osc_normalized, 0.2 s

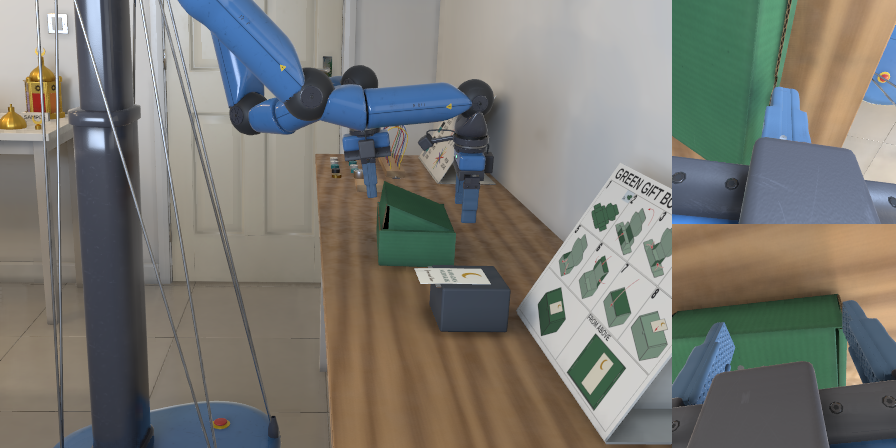R 636 -68 914, 0 13 -99, 4 -99 -13, 94. L 446 -19 929, 15 0 -99, -99 -4 -15, 0. Base. Camera 456 -1642 1304, -5 96 -27, 100 6 2

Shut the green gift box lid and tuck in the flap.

[-0.118, -0.233, 0.042, 0.134, -0.061, -0.134, -1.00, 0.140, 0.038, 0.082, 0.000, 0.027, 0.001, 0.99, 0.000, 0.000, 0.000]
